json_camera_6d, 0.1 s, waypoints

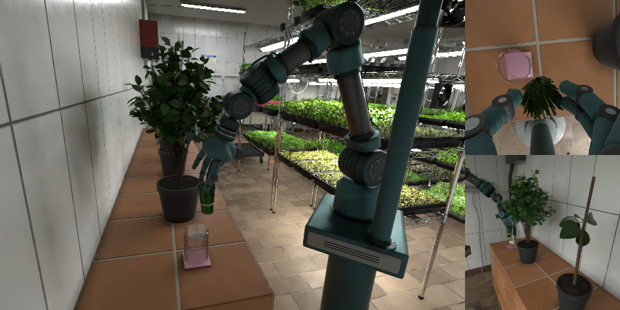R -79 81 775, -38 89 24, -18 -32 93, 44, tips 0 -34 144, 35 91 137, 12 27 146, -12 30 146, -35 91 138. Camera 522, 4 -96 -27
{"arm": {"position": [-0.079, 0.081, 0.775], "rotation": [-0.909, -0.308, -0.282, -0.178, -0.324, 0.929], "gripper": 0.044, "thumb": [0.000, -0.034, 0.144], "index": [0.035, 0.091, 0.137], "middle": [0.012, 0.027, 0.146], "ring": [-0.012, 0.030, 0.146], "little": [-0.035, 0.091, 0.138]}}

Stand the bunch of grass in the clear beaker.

{"arm": {"position": [-0.096, 0.084, 0.733], "rotation": [-0.909, -0.312, -0.278, -0.173, -0.325, 0.930], "gripper": 0.030, "thumb": [0.000, -0.030, 0.144], "index": [0.035, 0.091, 0.138], "middle": [0.012, 0.025, 0.146], "ring": [-0.012, 0.026, 0.146], "little": [-0.035, 0.091, 0.137]}}
